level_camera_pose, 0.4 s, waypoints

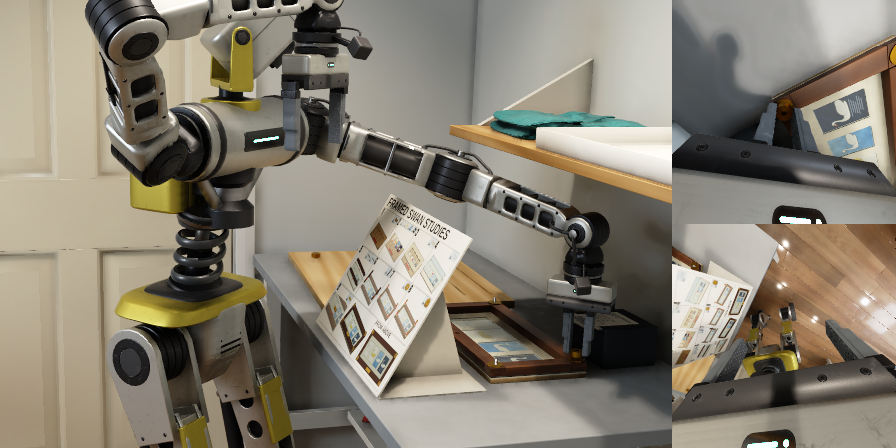R -27 166 1421, 0 100 0, -50 0 -87, 110. L 438 548 1651, 0 100 0, -89 0 45, 22. Base. Camera 600, 1 20 98, 100 -3 0
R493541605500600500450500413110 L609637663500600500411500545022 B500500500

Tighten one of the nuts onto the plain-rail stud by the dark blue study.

L609637663500600499474501597012
